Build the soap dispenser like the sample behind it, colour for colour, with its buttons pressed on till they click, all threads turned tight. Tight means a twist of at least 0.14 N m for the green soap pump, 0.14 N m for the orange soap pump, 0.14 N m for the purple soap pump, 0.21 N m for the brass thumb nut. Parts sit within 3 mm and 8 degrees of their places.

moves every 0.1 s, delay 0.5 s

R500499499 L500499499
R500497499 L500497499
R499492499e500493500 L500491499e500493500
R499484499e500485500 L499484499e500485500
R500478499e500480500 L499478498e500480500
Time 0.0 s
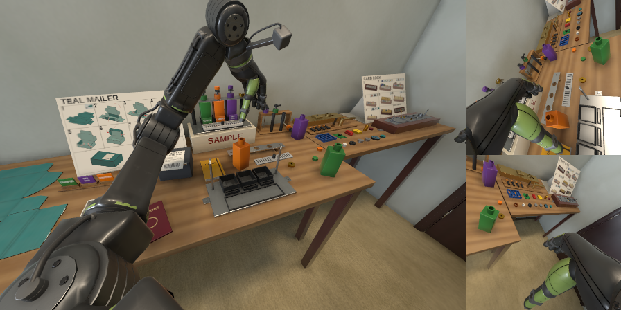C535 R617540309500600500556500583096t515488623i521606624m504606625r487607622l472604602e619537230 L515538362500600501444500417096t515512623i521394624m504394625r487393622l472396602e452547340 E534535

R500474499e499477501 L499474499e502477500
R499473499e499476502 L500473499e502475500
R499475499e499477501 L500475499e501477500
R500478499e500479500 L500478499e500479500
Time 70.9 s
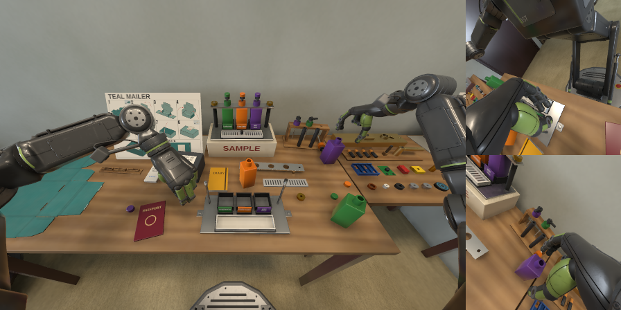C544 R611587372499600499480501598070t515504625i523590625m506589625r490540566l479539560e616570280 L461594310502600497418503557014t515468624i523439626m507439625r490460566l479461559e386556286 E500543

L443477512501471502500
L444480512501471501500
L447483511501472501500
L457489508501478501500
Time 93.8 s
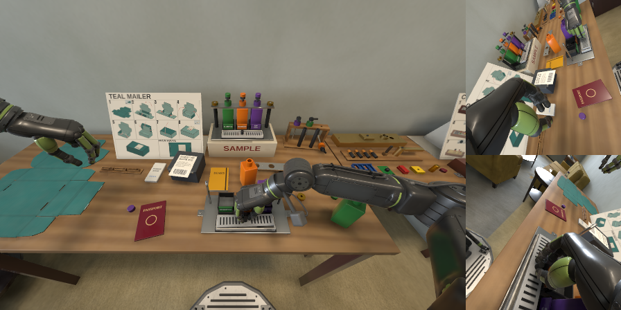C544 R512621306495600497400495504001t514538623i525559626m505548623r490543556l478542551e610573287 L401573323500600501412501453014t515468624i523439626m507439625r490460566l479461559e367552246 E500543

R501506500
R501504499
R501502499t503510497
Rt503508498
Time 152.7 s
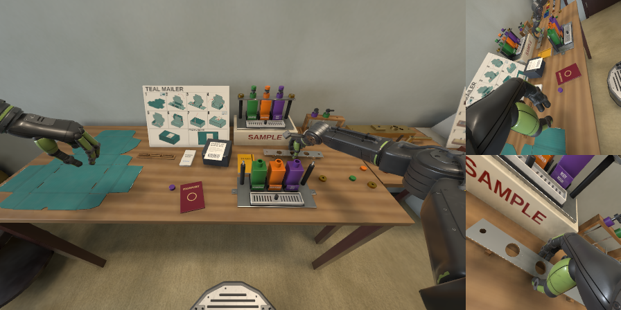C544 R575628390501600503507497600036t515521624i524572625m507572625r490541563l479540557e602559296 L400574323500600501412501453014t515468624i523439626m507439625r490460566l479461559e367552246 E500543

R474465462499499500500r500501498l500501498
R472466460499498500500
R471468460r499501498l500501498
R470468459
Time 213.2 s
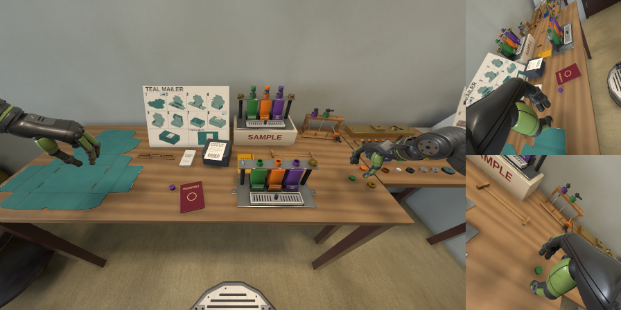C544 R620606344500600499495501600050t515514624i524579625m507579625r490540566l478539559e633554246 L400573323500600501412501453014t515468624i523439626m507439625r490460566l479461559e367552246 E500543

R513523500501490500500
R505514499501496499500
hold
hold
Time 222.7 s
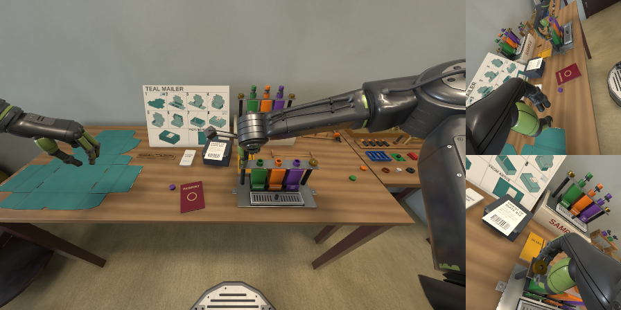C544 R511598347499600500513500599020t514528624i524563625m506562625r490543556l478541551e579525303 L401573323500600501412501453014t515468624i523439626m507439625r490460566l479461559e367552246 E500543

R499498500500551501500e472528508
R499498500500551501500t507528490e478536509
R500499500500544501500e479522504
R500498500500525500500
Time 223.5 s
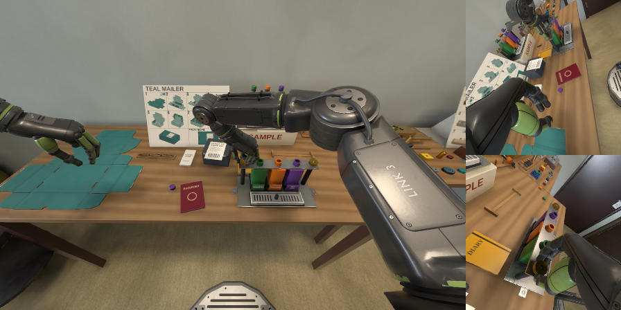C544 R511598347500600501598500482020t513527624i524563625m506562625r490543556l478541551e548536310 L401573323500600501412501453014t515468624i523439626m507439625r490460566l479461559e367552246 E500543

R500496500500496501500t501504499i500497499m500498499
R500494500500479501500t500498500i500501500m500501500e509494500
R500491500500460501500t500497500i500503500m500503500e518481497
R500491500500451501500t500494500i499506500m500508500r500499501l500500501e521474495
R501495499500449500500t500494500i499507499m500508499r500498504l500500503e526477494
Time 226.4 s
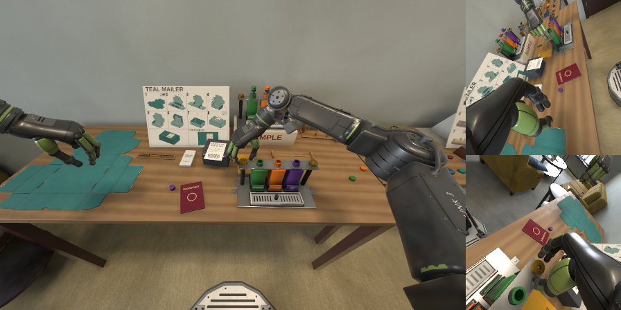C544 R511596347500600501403500476036t515521624i524572626m506572625r490540566l479540559e584556306 L400574323500600501412501453014t515468624i523439626m507439625r490460566l479461559e367552246 E500543

hold
hold
R500499500
hold
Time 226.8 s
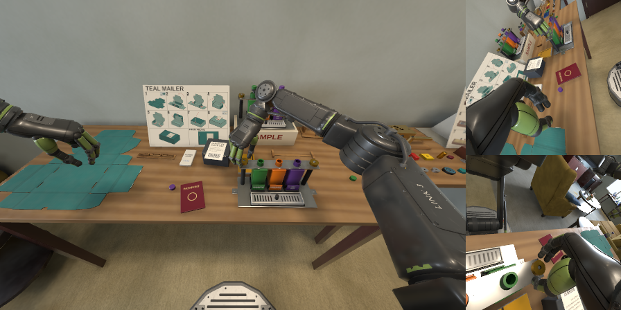C544 R511596347499600500426500433036t515521624i524572626m506572625r490540566l479540559e574555310 L401573323500600501412501453014t515468624i523439626m507439625r490460566l479461559e368552246 E500543

hold
R501502498t500503500i500496500m500496500
R501505497t500504500i500494500m500495500
R502504498t500504500i500494500m500495500
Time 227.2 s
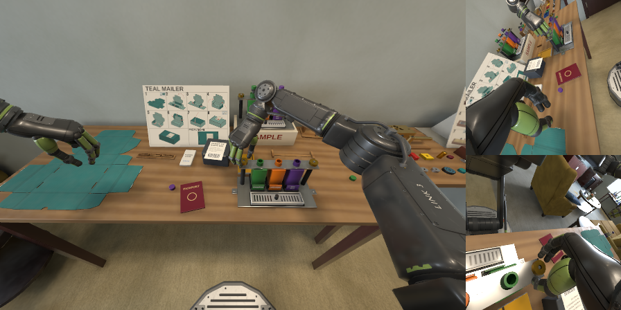C544 R511596347500600501426500433036t515521624i524572626m506572625r490540566l479540559e574555310 L401573323500600501412501453014t515468624i523439626m507439625r490460566l479461559e367552246 E500543

Rt500504500i500494500m500495500
R501499499t500503500i500496500m500495500
R501499499500504500500t500503500i500499499m500499499
R501500499500521500500t500504499i499495499m500497499
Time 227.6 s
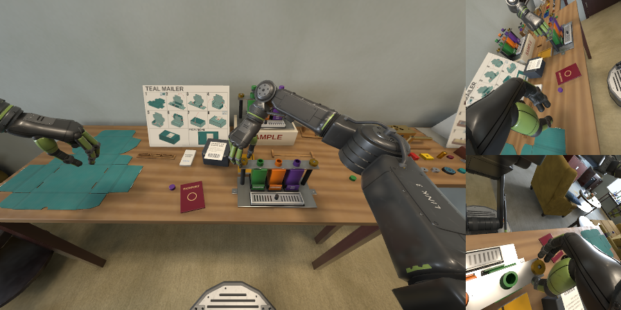C544 R511596347500600501426500433035t515521624i524572626m506572625r490540566l479540559e574555310 L401573323500600501412501453014t515468624i523439626m507439625r490460566l479461559e367552246 E500543

R502500499500540500500t501515496i499490497m500493497r500500498l500500499e538498489
R502499499500549500500t503525492i498486496m500488496r500500497l500500497
R502499499500550500500t504527491i498485495m499488495r500500497
R501499498500546501500t505526490i497484494m499486494r500500497l501500498e531486484
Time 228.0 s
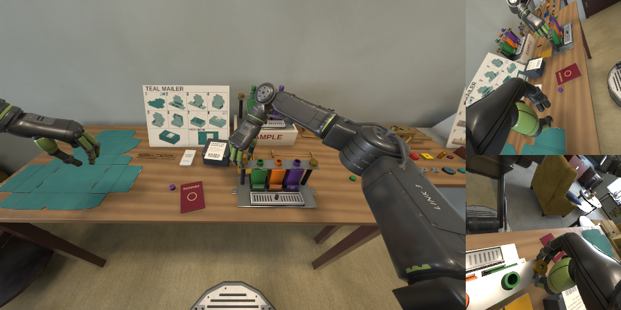C544 R511598347500600501426500433024t515526624i524566626m506565626r490540566l479540559e574556310 L401573323500600501412501453014t515468624i523439626m507439625r490460566l479461559e367552246 E500543

R501499498500542501500r500500497l501501498e521475487
R500499498500540500500r500500497l501501498
R500498498500538500500i498484495r500500497l500500498
R500498498500537500500t506527490m500488495r500501497l500500498e498475497
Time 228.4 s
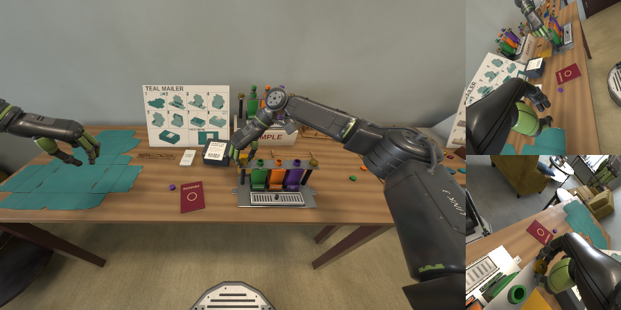C544 R511598347501600501403501477020t514529624i524564626m506564625r490540564l479540558e588555305 L401573323500600501412501453014t515468624i523439626m507439625r490460566l479461559e367552246 E500543

R500499498501537500500
R500499498501538500500i497484495r500501498l500501498
R500499498500540500500e479486508
R499499498500544499500
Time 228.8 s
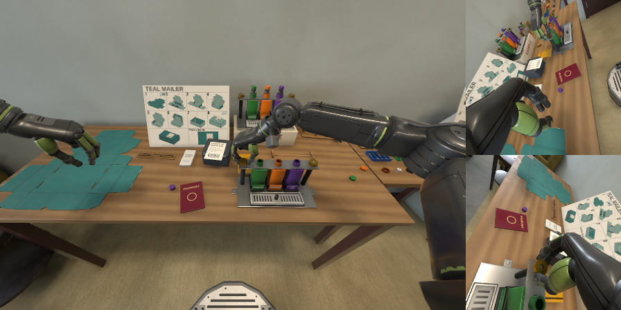C544 R511598347501600500409500541019t513529624i524564625m505562625r490540560l479540554e597546299 L400573323500600501412501453014t515468624i523439626m507439625r490460566l479461559e367552246 E500543

R499499499500548499500t507527490r499501499l500501499
R499499499500550500500e457491515
R499499499500551500500
R499498499500551499500
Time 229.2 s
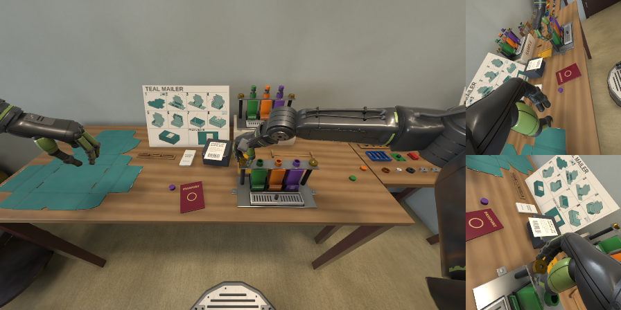C544 R511598347500600500445500583019t513529624i525564626m506563625r490541558l479541552e595538299 L400573323500600501412501453014t515468624i523439626m507439625r490460566l479461559e367552246 E500543

R499498500500551499500e453501510
R499498500500551499500
R499498500500550499500e456502504
R499498500500550500500e457498501
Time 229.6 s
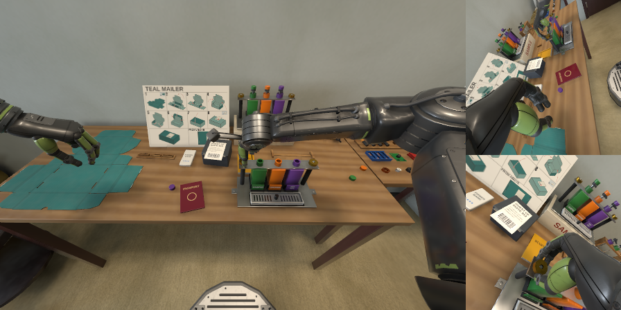C544 R511598347499600500512500599019t513529624i525563626m506562625r490542556l478542551e581533305 L400573323500600501412501453014t515468624i523439626m507439625r490460566l479461559e367552246 E500543

R499498501500551500500t508527490r500501500
R499498501500551500500
R499498501500546500500e473510499
R500498501500527500500
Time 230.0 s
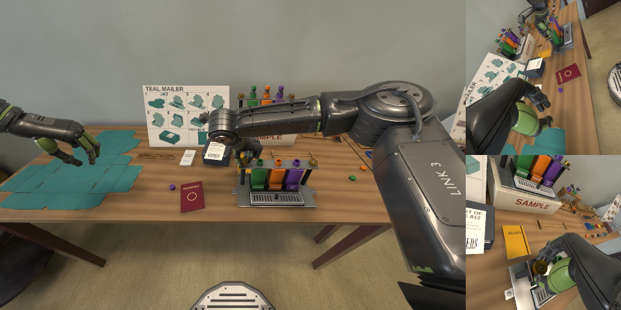C544 R511598347499600500577500563019t513528624i524563626m506562625r490542556l478542551e563534309 L401573323500600501412501453014t515468624i523439626m507439625r490460566l479461559e367552246 E500543

R500497501500509500500
hold
hold
Rt506519494i497488496m500491496
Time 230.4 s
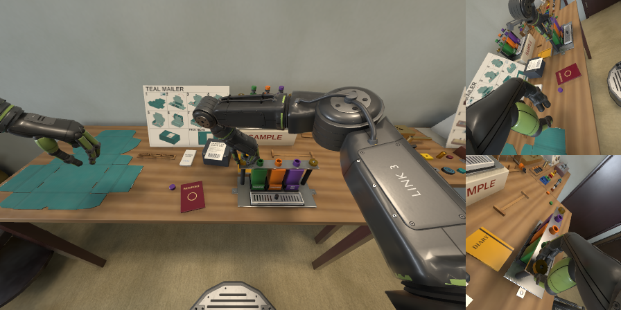C543 R511598347500600500600500502019t513529624i524564626m506563625r490542556l478542551e548537310 L401573323500600501411501453014t515468624i523439626m507439625r490460566l479461559e367552246 E500543

R500496501500497500500t502506499i499496499m500497499
R501493501500479500500t500499500i500501500m500501500e509495500
R500491501501459501500t500497500i501503500m500503500e518482498
R500492500500450501500t500495500i500506500m500505500e522472494
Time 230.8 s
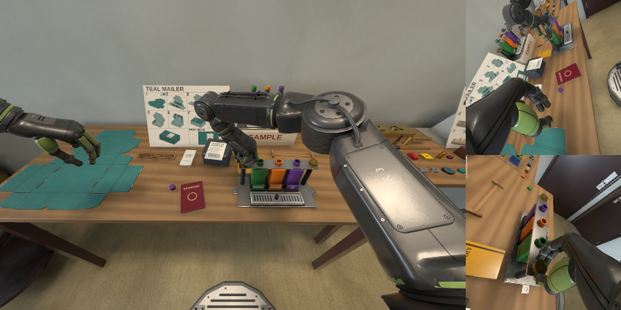C544 R511598347500600500595500468019t514529624i525564626m506563625r490543556l478542551e544538310 L401573323500600501412501453014t515468624i523439626m507439625r490460566l479461559e368552246 E500543

R501495498500449500500t500493500i500507499m500506499r500498503l500499501e525476494
R501497498500449499500t501496500i499504499m501505499r500498506l501498505e531484495
R501499498500449500500m501503499r500498505l500498504
R501499499500450500500l501498506
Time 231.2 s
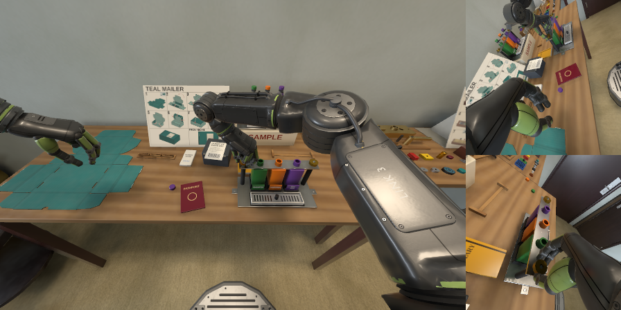C544 R511598347500600500597499474021t514528624i524565626m506564626r490543556l478542551e546537310 L401573323500600501412501453014t515468624i523439626m507439625r490460566l479461559e368552246 E500543

R502499499500450500500m500499500r500500502
R502499498500449500500r500500502l501500504
R501499498500450500500r500500502l500500502
R501499499500450500500r500500502e541509487
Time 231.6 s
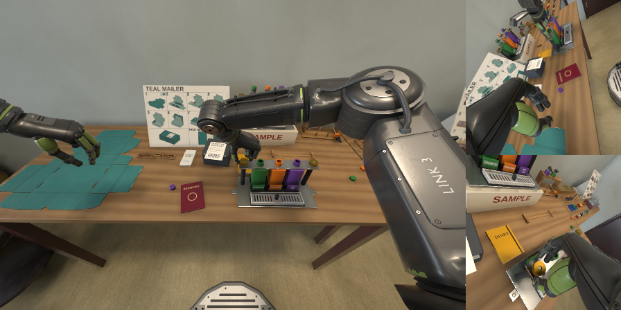C544 R511596347500600500584500554035t514522624i524572625m506572625r490541559l478541553e558528307 L401573323500600501412501453014t515468624i523439626m507439625r490460566l479461559e368552246 E500543

R501499499500451500500r500500502
R501499499500455501500
R502499500500460501500
R502499501500463501500e513512496
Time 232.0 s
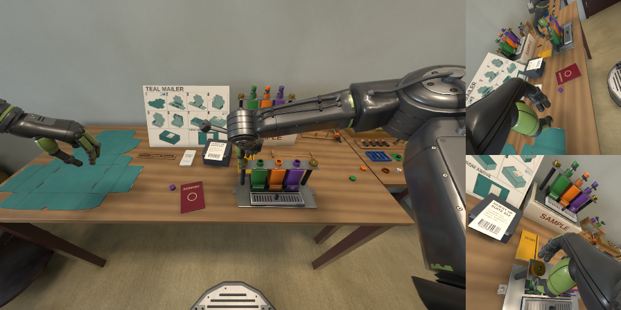C544 R511596347500600500532500595036t515521624i524572625m507572625r490540563l479539558e577527304 L401574323500600501412501453014t515468624i523439626m507439625r490460566l479461559e367552246 E500543

R501499500500464500500
R500498500500464500500e504530505
R501499500500462500500e500547509
R503500500500458500500e490547512
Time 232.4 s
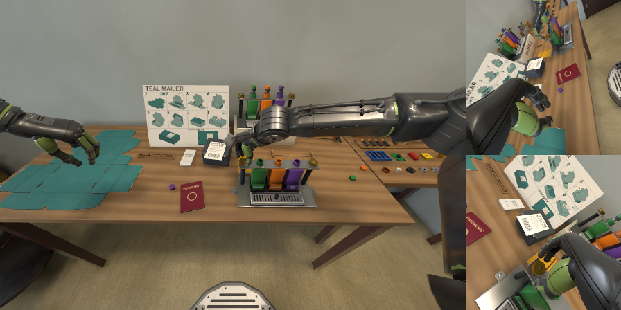C544 R510596347501600501452500588035t515521624i524572625m506572625r490540565l479539560e593532299 L401573323500600501412501453014t515468624i523439626m507439625r490460566l479461559e367552246 E500543

R503500499500455500500
R501500499501452500500
R500500499501450500500
R500501499500449500500
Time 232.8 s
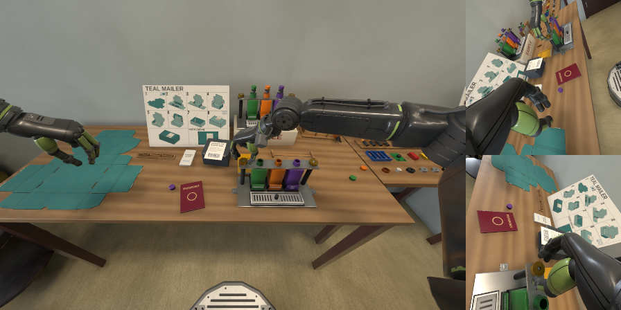C544 R510595347500600501413500549035t515521624i524572625m506572625r490540566l479539560e597540299 L401573323500600501412501453014t515468624i523439626m507439625r490460566l479461559e367552246 E500543

R500502498500455500500e455494515
R501500498501474500500
hold
hold
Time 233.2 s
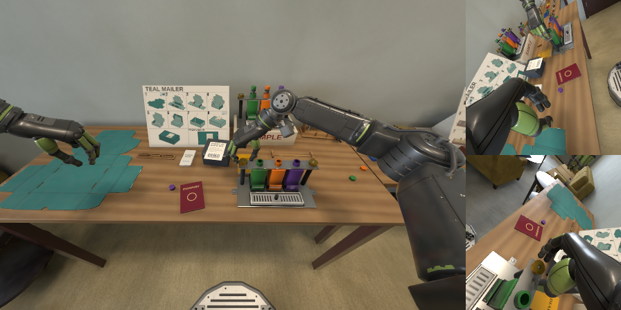C544 R511596347500600500400500494035t515521624i524572625m506572625r490540566l479539560e589555304 L400573323500600501412501453014t515468624i523439626m507439625r490460566l479461559e367552246 E500543

hold
hold
R500503500t500501500i500498500m500498500
R500505500t500504500i500496500m500496500
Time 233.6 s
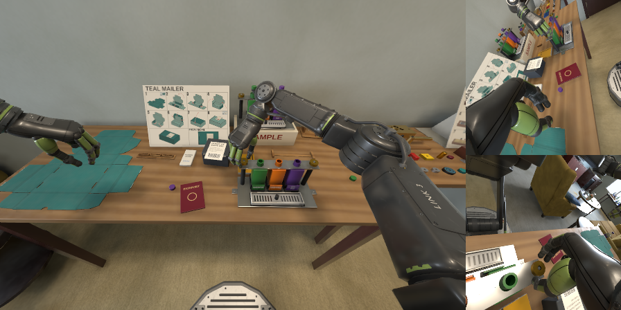C544 R511597347499600500427499431035t515521624i524572625m506572625r490540566l479539560e574555310 L401574323500600501412501453014t515468624i523439626m507439625r490460566l479461559e368552245 E500543

R501504499i500496500m500496500
Rt500504500i500496500m500496500
R501499499i500496500m500496500
R501499499500504500500t500503500i500496500m500496500
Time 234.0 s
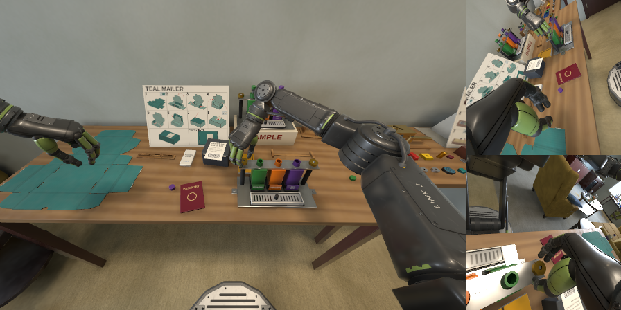C544 R511597347499600501428500431035t515521624i524572625m506572625r490540566l479539560e573555310 L401573323500600501412501453014t515468624i523439626m507439625r490460566l479461559e367552246 E500543

R501499499500521499500t500503500i500501500m500496500
R501499500500540500500i500498500m500499500e540497488
R502499499500549501500t502513497i499492498m500495498r500501498l500501498
R502499498500551501500t504523492i498487496m499490495r500500497l501500497
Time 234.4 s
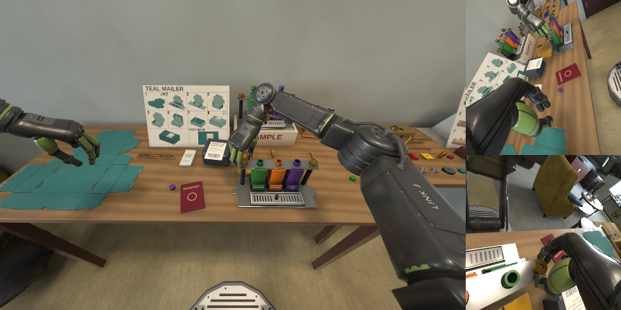C544 R511598347500600501428500431027t515525624i524568625m506567625r490540566l479539560e573555310 L401573323500600501412501453014t515468624i523439626m507439625r490460566l479461559e367552246 E500543

R501499498500548501500t504526490i498486495m499488494r500500497l501500497
R500498497500544501500t505526490i498485495m499487494r500500497l501501497e523476486
R500498497500541501500t505525491m500487495r500500497l501500498
R500498497500539500500r500500497l500500498
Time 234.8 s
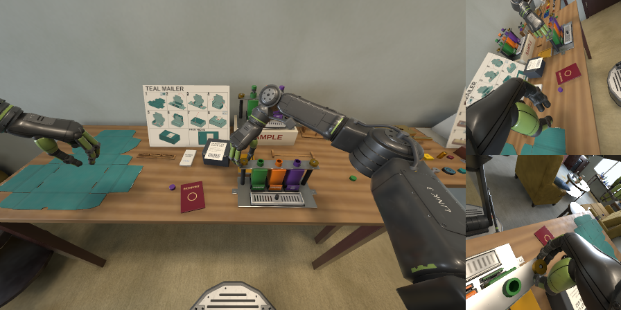C544 R511598347501600501410501456024t514527624i524567626m506564625r490540566l479539560e582555307 L401573323500600501412501453014t515468624i523439626m507439625r490460566l479461559e368552246 E500543

R499498497500537500500t506526491r500500497l500500498e497474497
R499498497500537500500
R499498497501538501500m499488495r500501498l500501498
R499499498501541500500e482485507
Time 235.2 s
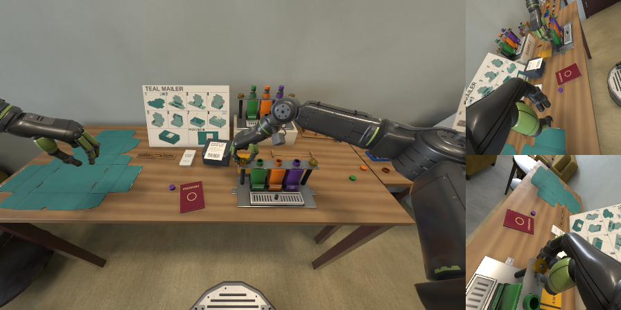C544 R511599347501600501403501526020t513529623i524565625m506563624r490540562l479540556e596549300 L400573323500600501411501453014t515468624i523439626m507439625r490460566l479461559e367552246 E500543

R498499498500546500500
R498499498500549500500t507526491r500501499l500501499
R498498499501551500500e456491515
R498498499501551500500
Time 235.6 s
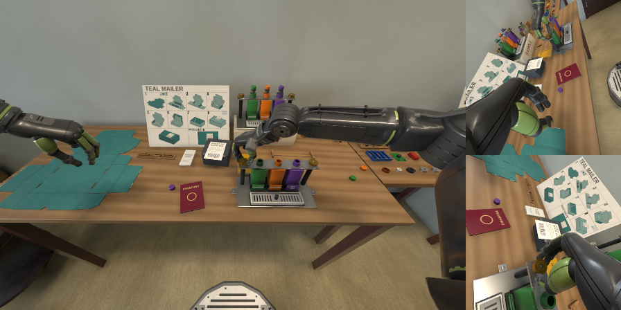C544 R511598347501600500433501574020t513529624i524565625m507563625r490540559l479540553e596538298 L400573323500600501412501453014t515468624i523439626m507439625r490460566l479461559e367552246 E500543

R498498500501551500500t507527490r499501499e452498512
R498498500500551500500
R498498501500552500500
R498498501500551500500e455501504
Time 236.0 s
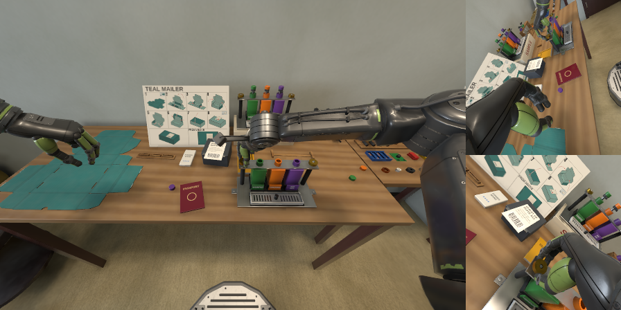C544 R511598347500600500493500600019t513529624i524565625m506563625r490541557l478541552e586534303 L400573323500600501412501453014t515468624i523439626m507439625r490460566l479461559e367552246 E500543

R499498501501551500500e455491499
R498497502501551500500e463507501
R499497502501552500500
R500498502500545500500e474512500
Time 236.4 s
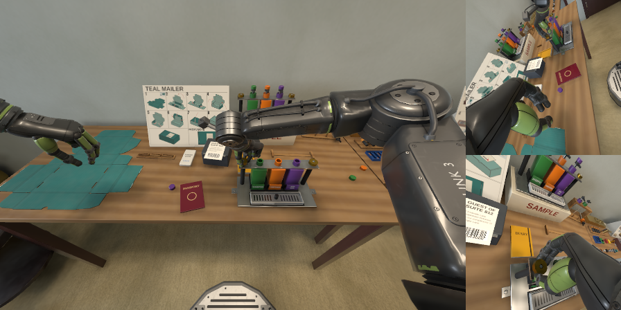C543 R511598347500600500564500576020t514529624i524565625m506563625r490542556l478542551e567533309 L400573323500600501412501453014t515468624i523439626m507439625r490460566l479461559e367552246 E500543

R500498502500526500500
hold
Rt508525490i497484495m500487494r500501499
hold
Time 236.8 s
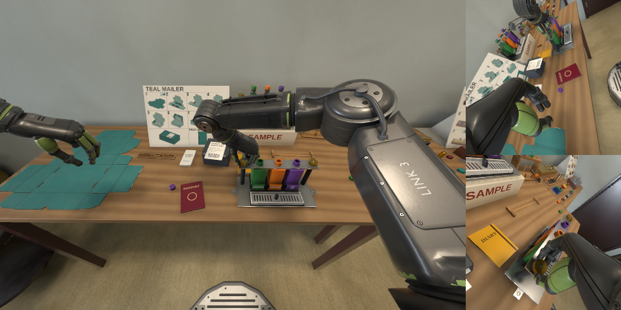C543 R511598347500600500599500510020t513529624i524565625m506563625r490542556l478542551e550535310 L401573323500600501411501453014t515468624i523439626m507439625r490460566l479461559e367552247 E500543

R501497502t505517495i499489497m500491497
Rt500504499i501497499m500498499r500499500
R502495502501494500500t498498500i501501500m500502500
R502493502501475500500t499497500i500503500m500504500e512494500
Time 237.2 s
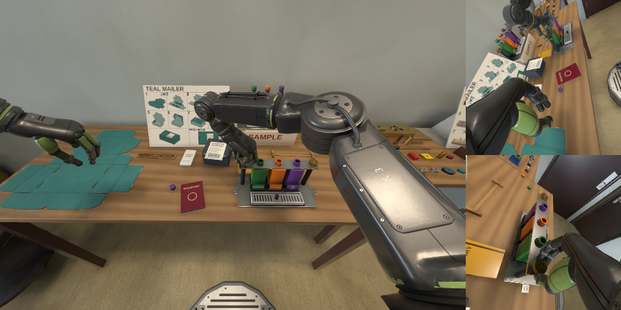C544 R510598347500600500595500468019t514530624i524566625m506563625r490542556l478542551e544538310 L401573323500600501412501453014t515468624i523439626m507439625r490460566l479461559e368552246 E500543

R501491501501457500500t500494500i500506500m500506500r500500501l500500501e519481497
R501493499500450500500t501493500m500506499r500498503e522474495
R501497497500450500500t501496500i500502499r500499506l501498505e526477494
R501499497500450500500m500501500r500499504l500499503
